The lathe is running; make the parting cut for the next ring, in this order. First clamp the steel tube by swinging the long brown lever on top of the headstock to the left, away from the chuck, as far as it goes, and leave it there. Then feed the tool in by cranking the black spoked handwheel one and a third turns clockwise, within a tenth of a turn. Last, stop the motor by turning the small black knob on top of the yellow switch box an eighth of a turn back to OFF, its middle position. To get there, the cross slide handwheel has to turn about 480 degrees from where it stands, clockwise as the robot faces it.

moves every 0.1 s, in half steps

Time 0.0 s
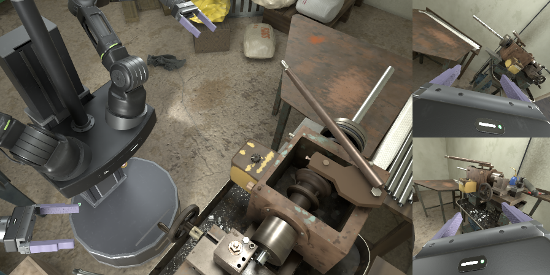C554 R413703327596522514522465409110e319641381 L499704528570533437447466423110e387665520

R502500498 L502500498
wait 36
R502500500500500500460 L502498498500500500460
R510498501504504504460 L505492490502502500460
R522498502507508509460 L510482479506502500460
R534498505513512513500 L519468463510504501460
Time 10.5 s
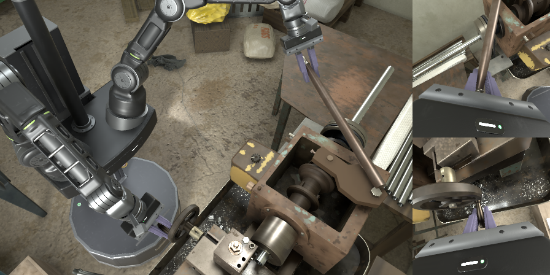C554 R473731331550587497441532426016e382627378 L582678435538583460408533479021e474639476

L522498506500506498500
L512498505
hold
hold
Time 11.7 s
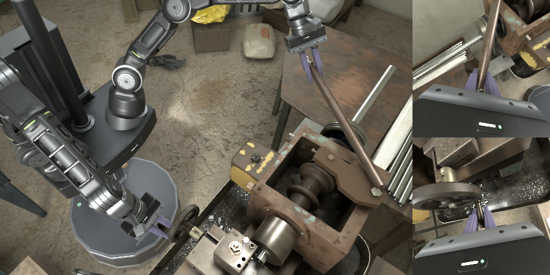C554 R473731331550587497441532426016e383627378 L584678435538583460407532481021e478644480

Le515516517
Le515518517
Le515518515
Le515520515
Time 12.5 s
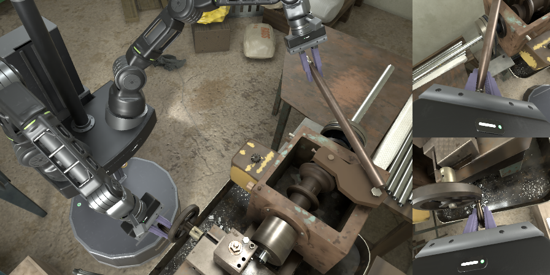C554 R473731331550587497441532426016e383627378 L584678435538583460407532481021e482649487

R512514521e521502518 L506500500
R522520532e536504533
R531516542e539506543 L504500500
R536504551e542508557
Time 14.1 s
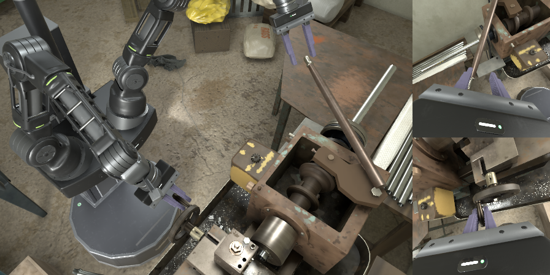C554 R483709344550586499441533426017e390629402 L569661437540583460409530472048e468638488

R452500440 L432500445493478508500
R451520436 L434510439493478508500
R458538447 L439518437493478508500
R465548457 L446524442491476509500
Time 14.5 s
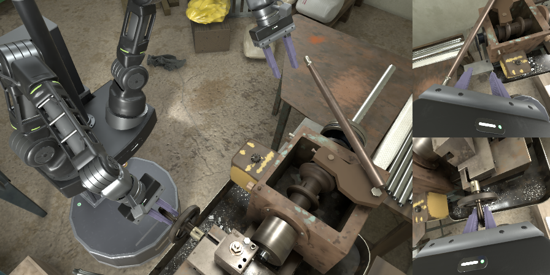C554 R474710333550586498441533426017e387627395 L555663424542583463414524455048e452629482

R476550470 L450530444491476509500e445478462
R482558477 L452534442491476509500e451482460
R491560489 L452536440491476507500e460488467
R500564500 L456540441491476507500e464492469
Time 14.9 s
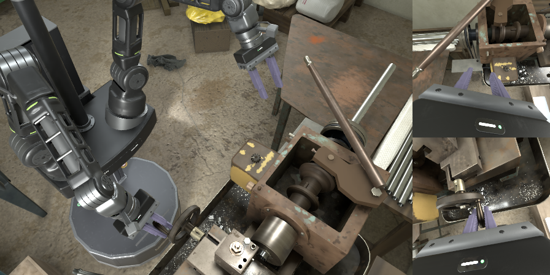C554 R471721328551586498441533426017e388627389 L545671411543583466423515438048e442626474

R509560513 L460542441491476507500e465494453
R518550523 L464546441493476510500e461494435
R526542534 L466550441493478508500e461498425
R535530545 L472554446493480508500e462504421
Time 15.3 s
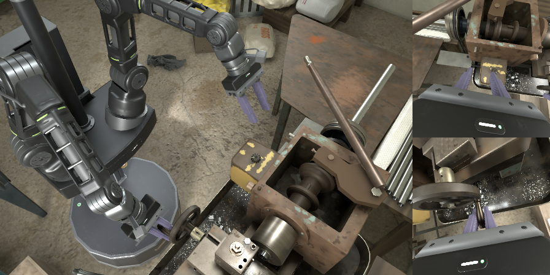C554 R474733331550586497441532426016e392629387 L537681398544584469435507424048e433625461

R540514553 L478556448491482507500e468512417
R546496560 L488560451494484506500e476516418
R546476560 L495562460496488504500e486520423
R538460549 L503562464e495522429
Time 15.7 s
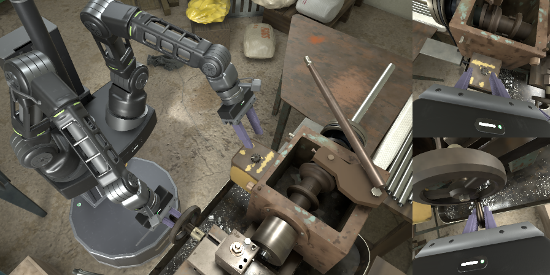C554 R482735341550587498441533426017e396630392 L534695386544585472445501417048e428628443

R529450538 L508556471498500500500e505522438
R520450526 L512546477e510520451
R513460517 L511536485e511518463
R507468511 L511524491e510514475
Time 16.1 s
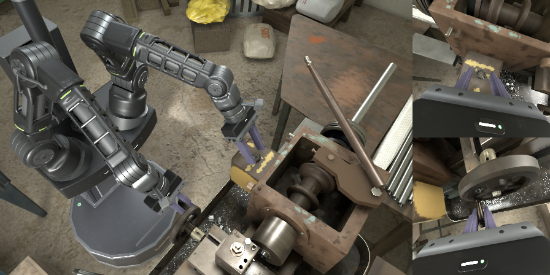C554 R487727347550587497441532426017e396630400 L537706381544585471445500417048e429633431

R504474506 L506512496e507508486
R502484504
L498498502
hold
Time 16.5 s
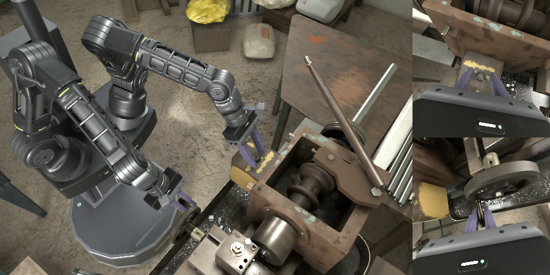C554 R487724348550587498441533426017e395630400 L537708380544585471445500417048e430634429

hold
R498498502500500500500
hold
hold
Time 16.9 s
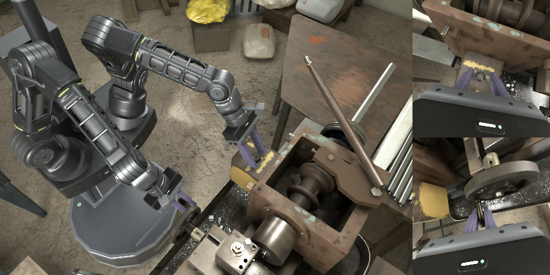C554 R487724348550586498441533426017e395630400 L537708380544585471445500417048e430634429

hold
R498498502500500500500
hold
hold
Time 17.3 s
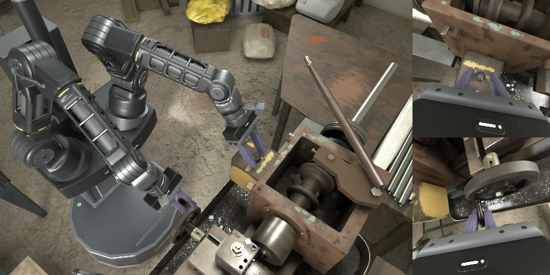C554 R487724348550586498441533426017e395630400 L537708380544585471445500417048e430634429

hold
R498498502500500500528 L500498502500500500460
L500498502500500500460
L498498502500500500460
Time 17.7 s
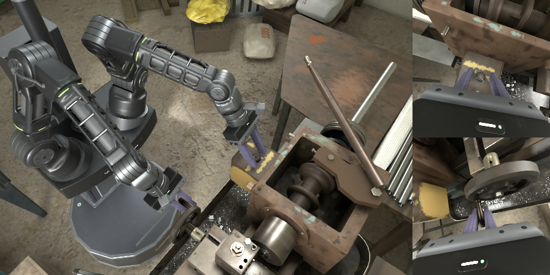C554 R487724348550586498441533426017e395630400 L538708380544585471445500417048e430634429

hold
hold
L498498502500500500462
hold
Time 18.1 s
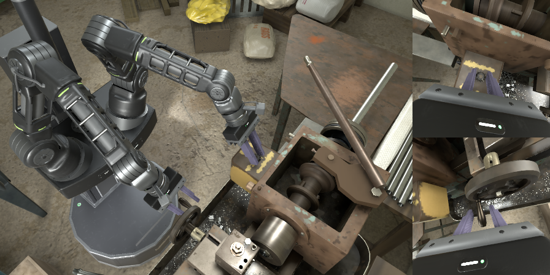C554 R487724348550586498441533426045e395630400 L538708380544585471445500417028e430634429

hold
hold
R496490502498500500500 L498498502500510500500
R490478501 L498498500500522500500
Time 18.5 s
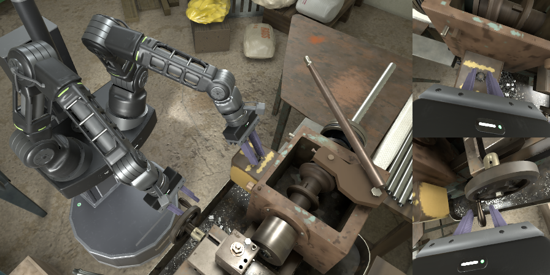C554 R487724348550586498441533426045e394630400 L537708380544585471444500417028e431633430

R482464503498500502500 L498498500500530500500
R472456500 L498498500498536500500
R460446493e468494524 L498498500498540500500
R451440486e468496528 L498498502498540500500
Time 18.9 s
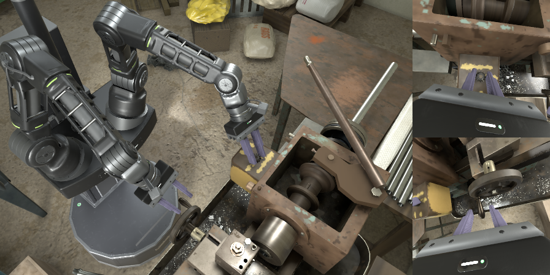C554 R481714347550587497441532426045e388629404 L537708380534585460423501436028e438630439

R451446484e468496520 L498498502498538500500
R455458481e471496506 L498498502498538500500
R465472481e480496501 L498498502498538502500
R475484486 L500498502500536502500
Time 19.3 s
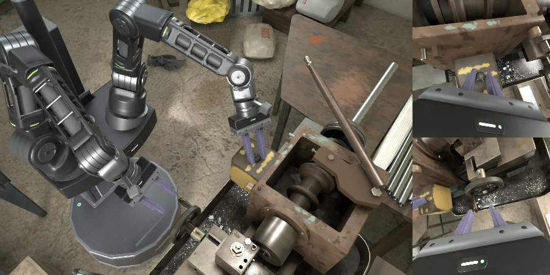C554 R471705343550587497441532426045e382628407 L537708379521585452408501461028e448629447

R486494493500500500500 L500498502498532502500e529508494
L500498502498528500500e519510483
R498498500 L500498504498516500500
L502498504
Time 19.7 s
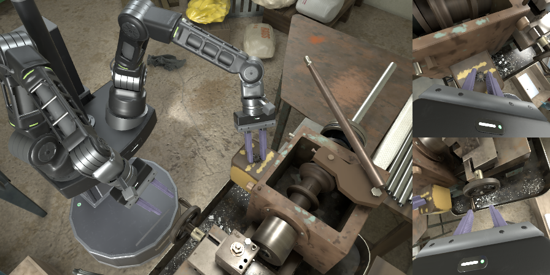C554 R470704342550587497441532426045e381628406 L536708379511585448402500480028e452631445

L502498504500500500500
hold
hold
hold
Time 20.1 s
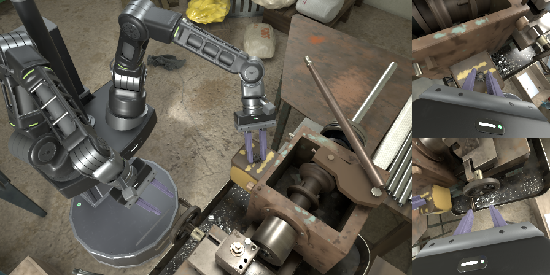C554 R470704342550587497441532426045e381628406 L536708379510585448402500481028e452631445

R500498502
hold
hold
L498498502500500500500
